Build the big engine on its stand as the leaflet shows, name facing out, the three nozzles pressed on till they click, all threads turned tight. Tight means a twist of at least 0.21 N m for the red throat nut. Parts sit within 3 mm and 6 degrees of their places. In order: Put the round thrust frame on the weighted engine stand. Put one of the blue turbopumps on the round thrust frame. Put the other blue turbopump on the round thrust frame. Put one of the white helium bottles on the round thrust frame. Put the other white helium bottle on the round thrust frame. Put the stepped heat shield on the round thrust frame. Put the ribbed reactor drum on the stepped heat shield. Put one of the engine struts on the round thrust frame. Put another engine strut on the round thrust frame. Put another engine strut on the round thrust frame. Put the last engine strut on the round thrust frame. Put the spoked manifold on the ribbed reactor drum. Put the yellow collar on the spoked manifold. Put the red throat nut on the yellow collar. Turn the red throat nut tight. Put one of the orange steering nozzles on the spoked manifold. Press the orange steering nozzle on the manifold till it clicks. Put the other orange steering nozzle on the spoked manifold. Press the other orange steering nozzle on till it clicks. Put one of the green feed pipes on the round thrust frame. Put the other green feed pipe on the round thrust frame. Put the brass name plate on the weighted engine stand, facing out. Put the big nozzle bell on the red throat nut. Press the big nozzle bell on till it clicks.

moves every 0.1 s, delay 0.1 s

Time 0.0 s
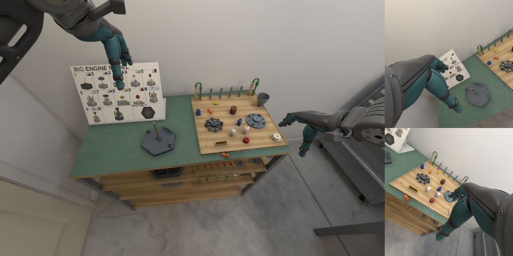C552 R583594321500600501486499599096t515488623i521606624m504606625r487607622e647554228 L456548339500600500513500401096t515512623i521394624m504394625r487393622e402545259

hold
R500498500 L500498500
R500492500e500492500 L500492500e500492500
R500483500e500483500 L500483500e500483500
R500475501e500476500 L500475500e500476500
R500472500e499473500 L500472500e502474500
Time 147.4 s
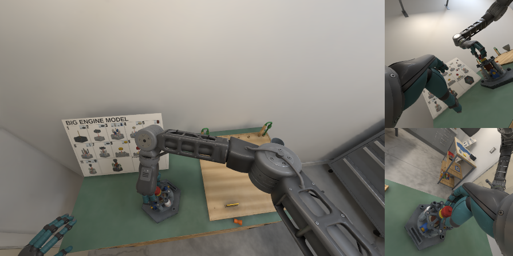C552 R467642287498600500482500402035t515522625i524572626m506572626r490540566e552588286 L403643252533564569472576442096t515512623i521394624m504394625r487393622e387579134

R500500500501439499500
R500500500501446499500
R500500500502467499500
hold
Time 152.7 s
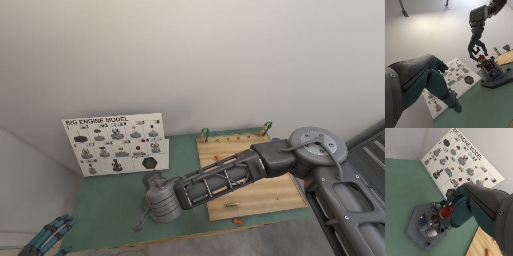C552 R467642287500600500432500574036t515521625i524573626m506572625r490540563e569575289 L403643252533564569472576442096t515512623i521394624m504394625r487393622e387579134

R500499501500456501500e517476498
R500499501500461500500
R500499500499464500500
R499500501499467500500
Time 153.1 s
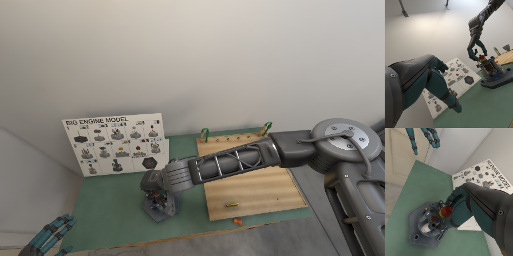C552 R467642287500600500402500521035t515522625i524573626m506572625r490540566e577567289 L403643252533564569472576442096t515512623i521394624m504394625r487393622e387579134

R499500501500468501500
R499500500500467501500e502537500
R499500499500462500500e496553499
R499500499500458500500e487558496
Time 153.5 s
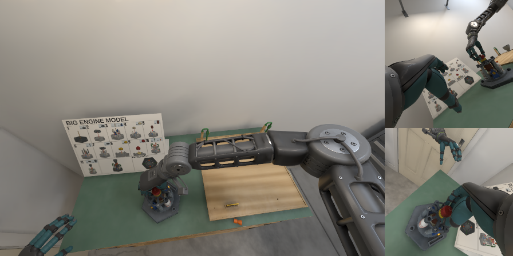C552 R467642288499600500403499477035t515522625i524573626m506572625r490540566e577572289 L403643252533564569472576442096t515512623i521394624m504394625r487393622e387579134

R499500500500453500500
R500499501501448500500
R499500500501443500500
R499500499500440500500
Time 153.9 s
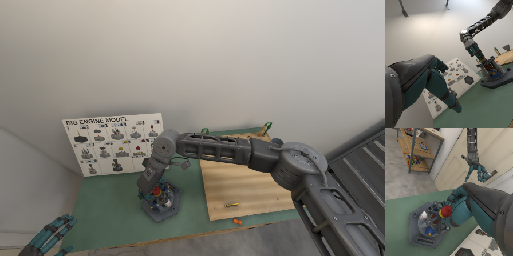C552 R467642288499600500438500422035t515522625i524573626m506572625r490540566e568588288 L403643252533564569472576442096t515512623i521394624m504394625r487393622e387579134

R500501499500440500500e440489494
R500500500501440500500
R500500501502440500500
R500500500502440499500e452487485
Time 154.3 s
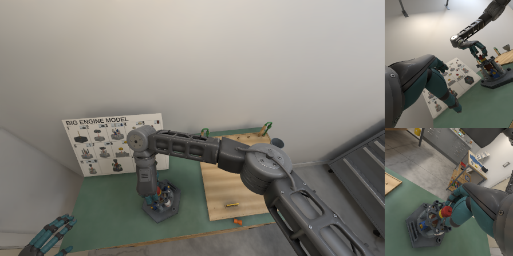C552 R467642287498600499516500401035t515522625i524573626m506572625r490540566e546586285 L403643252533564569472576442096t515512623i521394624m504394625r487393622e387579134

R500500500501449499500
R500499501501470499500
R501501501501489499500
hold
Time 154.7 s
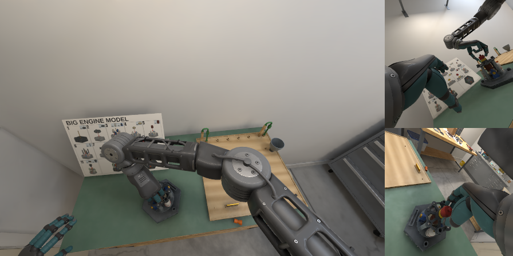C552 R467642287499600499567500426035t515522625i524573626m506572625r490540566e531583280 L403643252533564569472576442096t515512623i521394624m504394625r487393622e387579134

hold
Rt500504500i499494500m500496500
Rt500505500i499493500m500495500
Rt500505500i500493500m500495500
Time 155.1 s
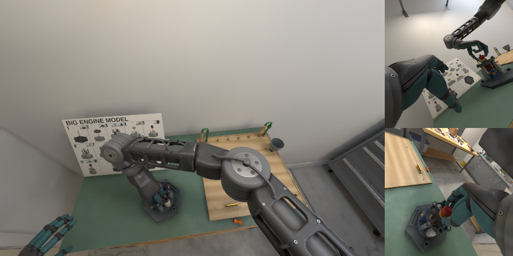C552 R467642287499600500567500426030t515524625i524569626m506570625r490540566e531583280 L403643252533564569472576442096t515512623i521394624m504394625r487393622e387579134

Rt500505500i500493500m500495500
Rt500500499i500498499m500495500
Rt500502500i500496499m500499500
Rt500508498i499493498m500498498
Rt501514497i499491498m500496498r500500497
R500500501500501500500t501515496i499490497m500494497
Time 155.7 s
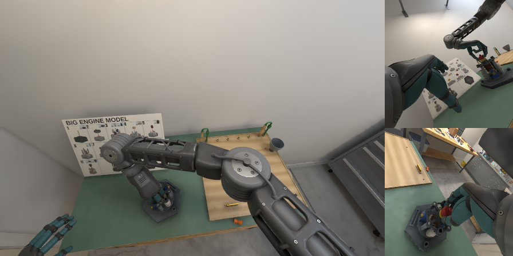C552 R467642287499600500567500426024t515526625i524565626m506565626r490540566e531583280 L403643252533565569472576442096t515512623i521394624m504394625r487393622e387579134

R500500501500518500500m500494498r500500497e511501504
R500500501500541501500r500500497
R500500501500556501500t502515496e541510515
R500500501500561500500t503515496i497490497r500500497
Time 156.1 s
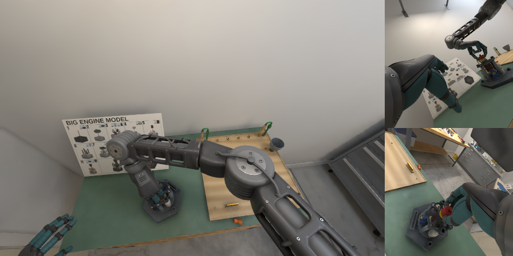C552 R467642287499600500547501412022t514527624i525565626m506565625r490540562e535584282 L403643252533565569472576442096t515512623i521394624m504394625r487393622e387579134

R500499501499561500500t504515496m500493497r500501497e556509513
R500499501499561501500
R500500501500561501500e561502506
R501500501500561500500m499493498r500501498
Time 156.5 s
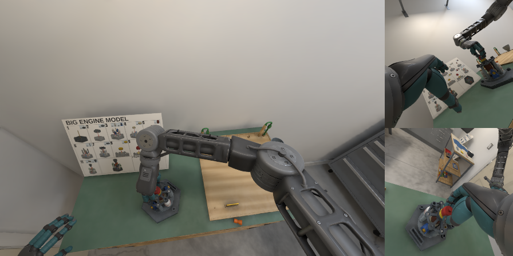C552 R467642287499600500476500403022t514527624i524565626m507565625r490541558e556587287 L403643252533565569472576442096t515512623i521394624m504394625r487393622e387579134

R501499501499556501500e547485502
R501500501499549501500
R501500501500544501500m500494498r500501499e525473501
R501500500500540500500
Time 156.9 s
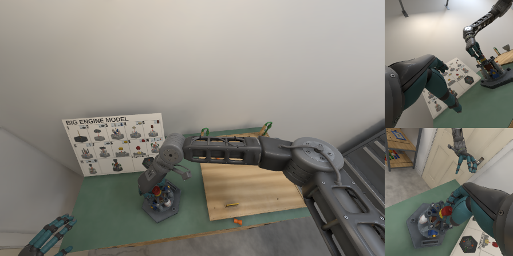C552 R467642288500600500410500455022t515527624i524565626m506565625r490542556e575583288 L403643252533564569472576442096t515512623i521394624m504394625r487393622e387579134

R501500500500537500500e506468501
R501500500500535500500
R501500500500535500500
R501500500500537500500
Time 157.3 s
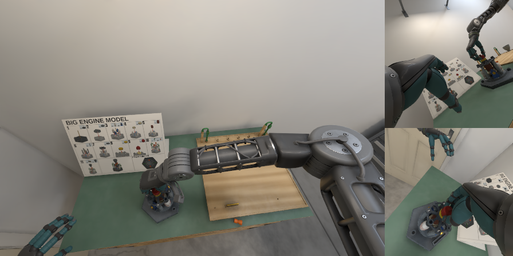C552 R467642287499600500400499506022t515527624i524565626m506565625r490543556e579572289 L403643252533565569472576442096t515512623i521394624m504394625r487393622e387579134

R501500500500540500500
R501500500501545500500
R500500500501552500500e471515502
R500500500500558500500
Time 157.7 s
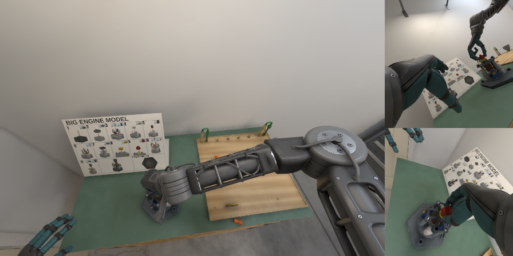C552 R467642287499600500418499557022t515528624i524565626m506565625r490543556e576574289 L403643252533565569472576442096t515512623i521394624m504394625r487393622e387579134

R500500499500560500500e451515499
R500500499500561500500
R499500499500561499500e445519491
R500499499500550499500e455510491
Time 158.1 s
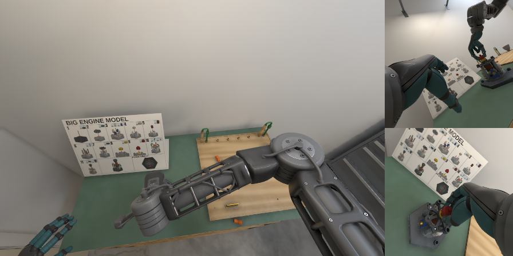C552 R467642287498600500484500599022t515527624i524565626m506565625r490543556e559581288 L403643252533564569472576442096t515512623i521394624m504394625r487393622e387579134

R500499499500528499500
hold
hold
hold
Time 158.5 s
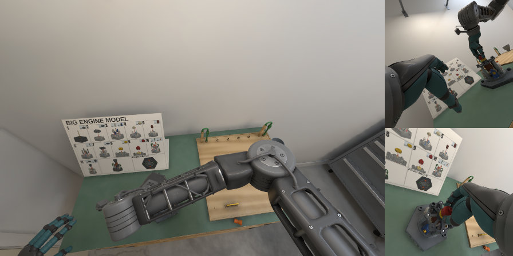C552 R467642287499600500530500595022t515527624i524565626m506565625r490543556e547584286 L403643252533564569472576442096t515512623i521394624m504394625r487393622e387579134

R500500500500497500500t503512497i499491498m500495498
R500499500500491500500t501505499i499497499m500498499
R500499501500472500500t500499500i500501500m500501500
R500500501500454500500t499497500i500503500m500503500e539481509
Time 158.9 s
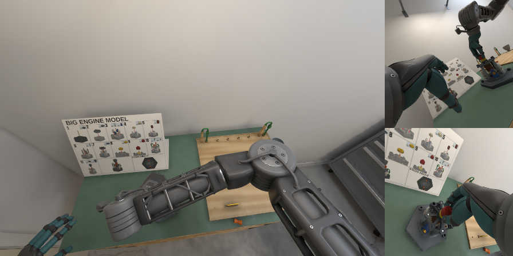C552 R467642287499600500525500597023t516527624i524566626m506565625r490543556e548583286 L403643252533564569472576442096t515512623i521394624m504394625r487393622e387579134

R501500501500443500500t499495500i500504500m500505500
R501500500500440500500t499495500i500506500m500506500r500498504e552480505
R501500500499440500500t500497500m500504500r500499505
R500500500499441500500t500499500i500502499r500500506e542485499
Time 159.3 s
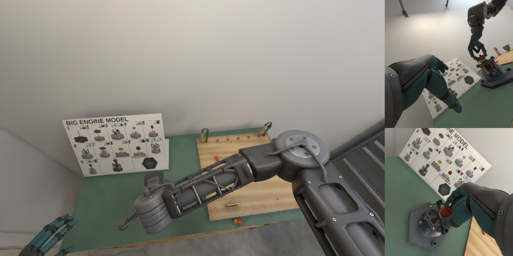C552 R467643287500600500456500590033t515522624i524570626m506570625r490542557e565577289 L403643252533564569472576442096t515512623i521394624m504394625r487393622e387580134

R500500501499449501500t500501500r500499506e529480497
R500500501500457501500e515476498
R500500501500462501500r500499503
R500500500499464500500
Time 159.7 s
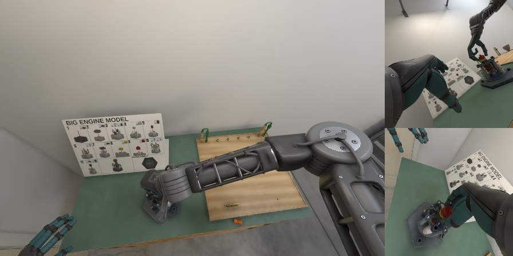C552 R467642287500600500408500539035t515522624i524572625m506572625r490541564e577569289 L403643252533564569472576442096t515512623i521394624m504394625r487393622e387579134

R500499501499466500500r500500501
R499500501500467500500
R499500500500467501500e499533501
R499500499500463501500e497549499
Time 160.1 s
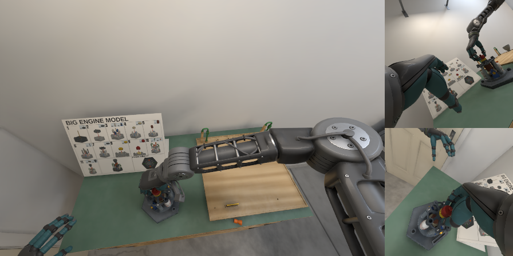C552 R467642288500600500400500498035t515522624i524572625m506572625r490540566e577567289 L403643252533564569472576442096t515512623i521394624m504394625r487393622e387579134

R500500499500459500500e487555497
R499500500500455500500
R499501500500449500500
R500499501501443500500
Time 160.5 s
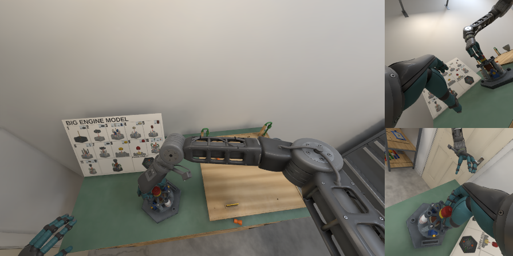C552 R467642287499600500419499442035t515522624i524572625m506572625r490540566e572586288 L403643252533565569472576442096t515512623i521394624m504394625r487393622e387579134

R499500500501440500500
R499500499501440500500e440493493
R499501499501440499500
R500500500501440499500
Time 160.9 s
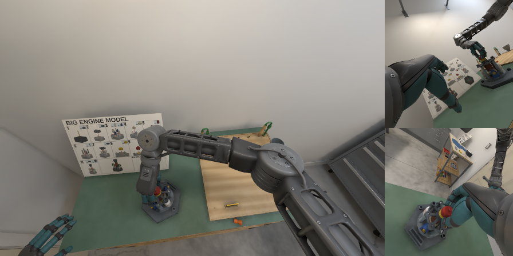C552 R467642287499600500475499403035t515522624i524572625m506572625r490540566e551588286 L403643252533564569472576442096t515512623i521394624m504394625r487393622e387579134

R500500500501440499500e451486485
R500500501502448499500
R501500502502469499500
R501500501
